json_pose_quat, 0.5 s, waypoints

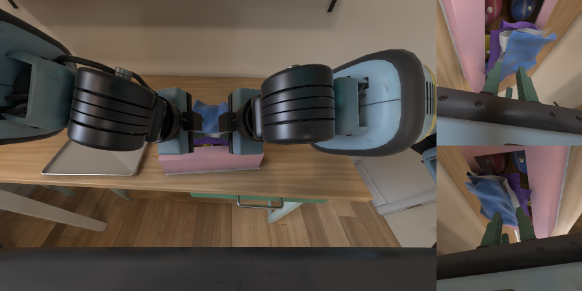R 456 -18 144, 60 32 -74, -77 -2 -63, 25. L 458 48 146, 61 -31 -73, 77 4 64, 26. Base. Head 0 52. Camera 203 0 400, 62 0 -79, 0 -100 0
{"right": {"position": [0.456, -0.018, 0.144], "rotation": [0.338, -0.701, 0.615, -0.129], "gripper": 0.025}, "left": {"position": [0.458, 0.048, 0.146], "rotation": [0.348, 0.680, 0.632, 0.128], "gripper": 0.026}, "base": [0.000, 0.000, 0.000], "head": [0.000, 0.908]}

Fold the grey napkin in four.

{"right": {"position": [0.440, -0.018, 0.161], "rotation": [0.337, -0.701, 0.616, -0.127]}, "left": {"position": [0.442, 0.049, 0.162], "rotation": [0.344, 0.680, 0.635, 0.126]}, "head": [-0.001, 0.908]}
